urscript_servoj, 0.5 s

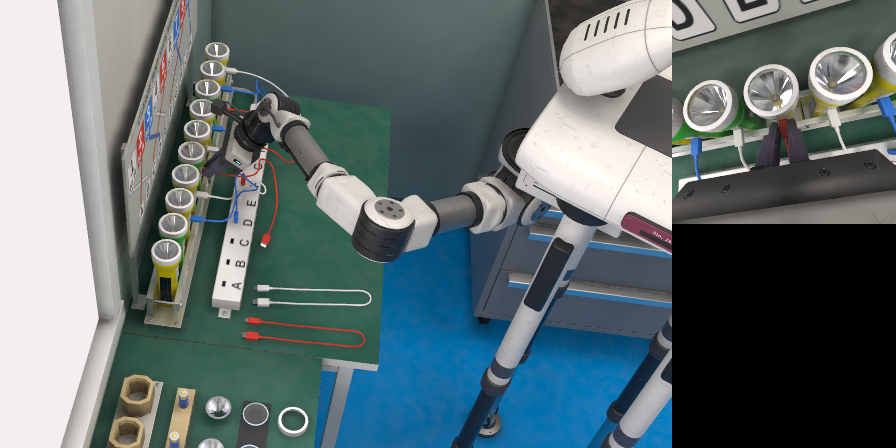R joints -72 103 93 105 111 68 111, 819 222 907, 52 27 -81, 47 -88 0, 11. Torso joints 561. Base. Camera 24 1297 2285, 28 -60 -75, -84 -53 12
servoj([-1.2558, 1.8051, 1.6278, 1.8379, 1.9393, 1.1801, 1.9421])
rq_move(229)
set_torso([0.561])
set_base([0.000, 0.000, 0.0000])

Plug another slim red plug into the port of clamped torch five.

servoj([-1.2573, 1.8072, 1.6272, 1.8431, 1.9341, 1.1851, 1.9416])
rq_move(199)
set_base([0.000, 0.000, -0.0002])
